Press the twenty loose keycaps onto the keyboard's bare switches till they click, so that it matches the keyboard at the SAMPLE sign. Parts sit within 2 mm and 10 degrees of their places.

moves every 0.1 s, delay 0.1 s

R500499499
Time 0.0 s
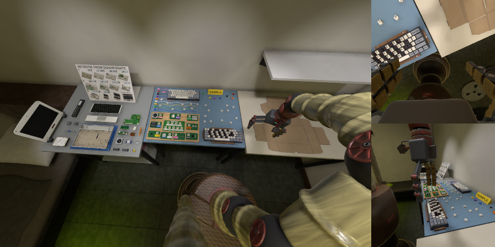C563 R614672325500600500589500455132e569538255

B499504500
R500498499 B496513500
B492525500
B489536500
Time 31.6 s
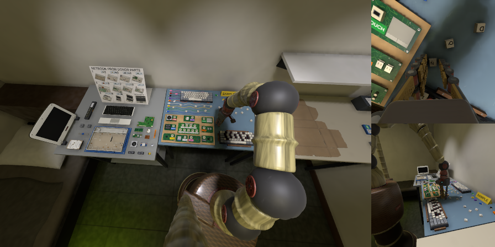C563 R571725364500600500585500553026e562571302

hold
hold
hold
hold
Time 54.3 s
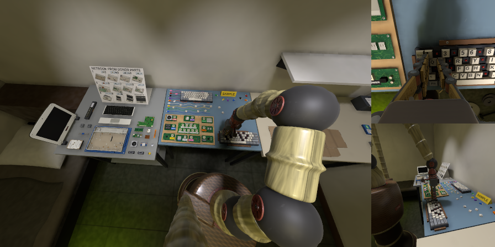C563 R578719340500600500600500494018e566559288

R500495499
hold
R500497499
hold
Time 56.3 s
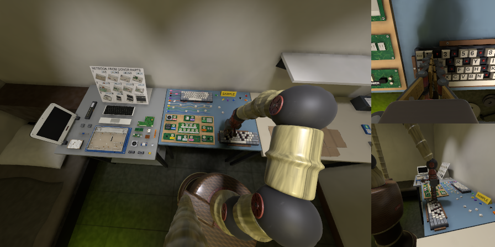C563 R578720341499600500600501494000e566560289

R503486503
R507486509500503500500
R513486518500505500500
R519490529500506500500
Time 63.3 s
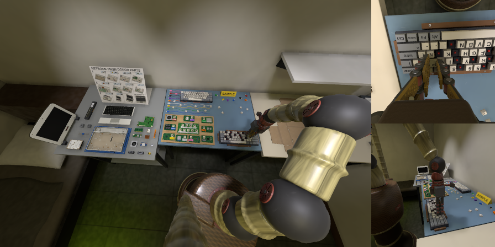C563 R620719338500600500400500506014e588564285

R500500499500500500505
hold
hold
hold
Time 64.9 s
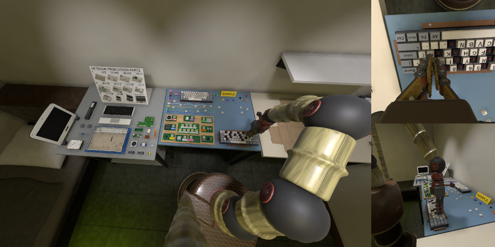C563 R620719338500600500400500506000e588564285

R500508499
R500509499
hold
hold
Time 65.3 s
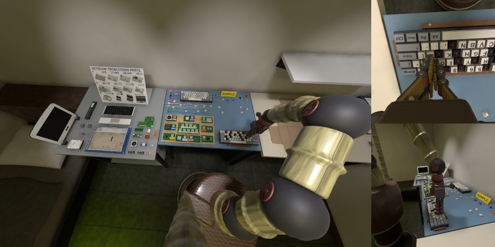C563 R621720339500600500400500506000e589565287

R500501499
R499494499500499500520
R498489501500498500500
R495485504500497500500
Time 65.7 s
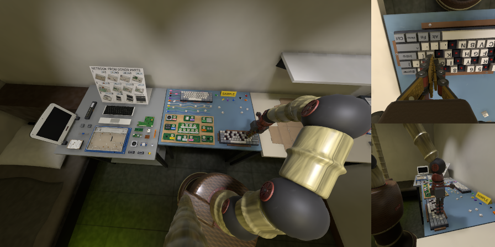C563 R620719338500600500400500505000e587564285

R490485511500495500500
R484486520500492500500
R478490531500490500500
R472494539500490500500
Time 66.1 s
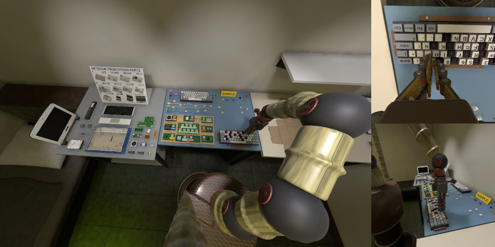C563 R615713345500600500400500496013e583562288

R468497545500489501500
R465498548501488501500
R464498549501488500500
R465498547501489500500
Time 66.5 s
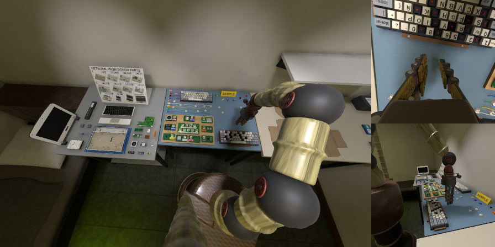C563 R601713365500600499402500479026e575567298

R467499545501489501500
R471500541501488501500
R476503535501489501500
R480506527501490501500
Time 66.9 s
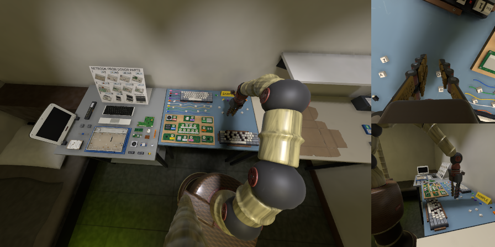C564 R587713384501600499407500463026e570575308

R486510518501491501500
R492513511501492500500
R496512505501494500500
R499509502501497500500
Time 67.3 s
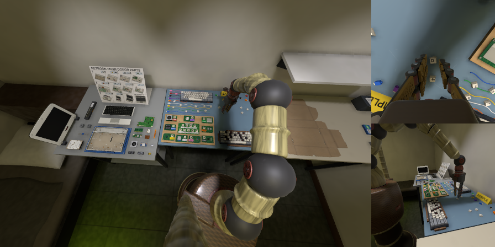C564 R582719391500600499413500451026e568581313

R500503500
hold
hold
hold
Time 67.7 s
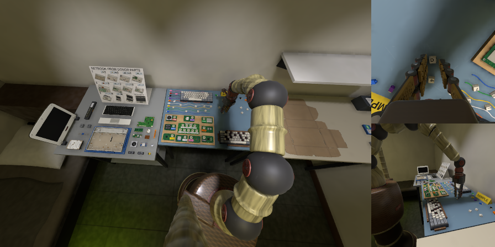C564 R581721392500600500414500450026e568582313

R501502499
R501505499
R500507499
R500506499501499500485
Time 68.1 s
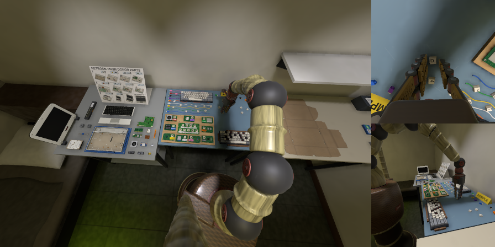C564 R581723392500600500414500450026e568583314

R500505498
R501502498500500500500
hold
hold
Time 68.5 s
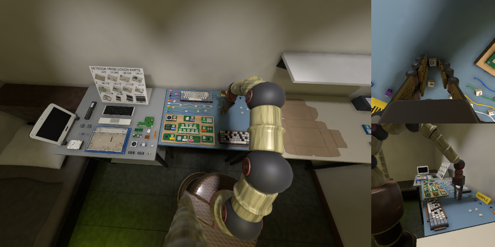C564 R582725392500600500414500449024e568584315

hold
hold
hold
R500499499500500500496
R500499499500500500505
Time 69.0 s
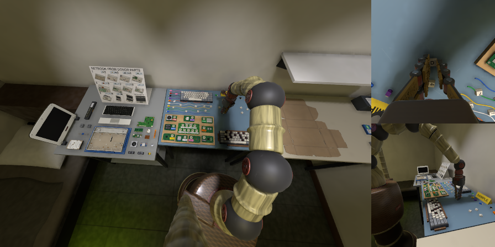C564 R582725392500600500414500449014e568584315

hold
hold
R500492498
R500486498500499501500
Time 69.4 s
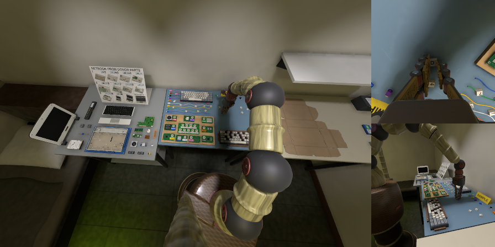C564 R581724391500600500414500449014e568584314

R500482498501494500500
R501481496500488500500
R501479492500479500500
R502478487500471500500
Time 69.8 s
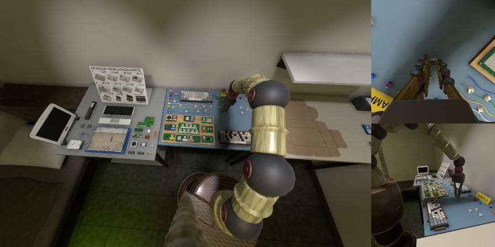C564 R582717390500600500424500435014e567578311

R503481478500465500500
R504486471500462500500
R504493465499459500500
R505496462499457500500
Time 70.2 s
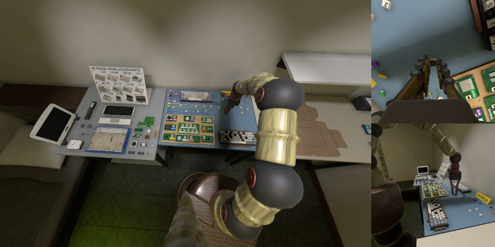C563 R583711379500600501471501404014e568570303

R505498460499455500500
R505498459500454500500
R505499459500454500500
R505498460500455500500
